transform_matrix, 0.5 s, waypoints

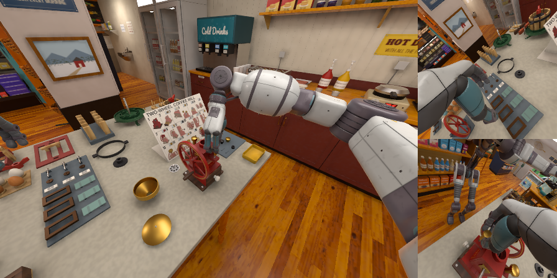R 613 -185 236, 0 -1 -100, -75 66 -1, 18, tips 22 37 153, 34 74 155, 8 75 154. L 666 424 336, 0 0 -100, -98 -18 0, 83, tips 22 -6 153, 34 -109 155, 9 -109 154. Base. Head -18 37. Camera 214 -27 601, 76 -25 -61, -31 -95 0
right matrix: -0.661 -0.750 -0.003 0.613 -0.750 0.661 -0.011 -0.185 0.010 -0.005 -1.000 0.236; gripper: 0.018; thumb: 0.022 0.037 0.153; index: 0.034 0.074 0.155; middle: 0.008 0.075 0.154
left matrix: 0.179 -0.984 -0.004 0.666 -0.984 -0.179 0.001 0.424 -0.001 0.004 -1.000 0.336; gripper: 0.083; thumb: 0.022 -0.006 0.153; index: 0.034 -0.109 0.155; middle: 0.009 -0.109 0.154
base: 0.000 0.000 0.000
head: -0.317 0.651

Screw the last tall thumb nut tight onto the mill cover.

right matrix: -0.661 -0.750 -0.002 0.613 -0.750 0.661 -0.010 -0.186 0.009 -0.005 -1.000 0.225; gripper: 0.003; thumb: 0.023 0.055 0.148; index: 0.032 0.066 0.152; middle: 0.008 0.067 0.150
left matrix: 0.179 -0.984 -0.004 0.666 -0.984 -0.179 0.001 0.424 -0.001 0.003 -1.000 0.336; index: 0.034 -0.110 0.155; middle: 0.009 -0.110 0.154
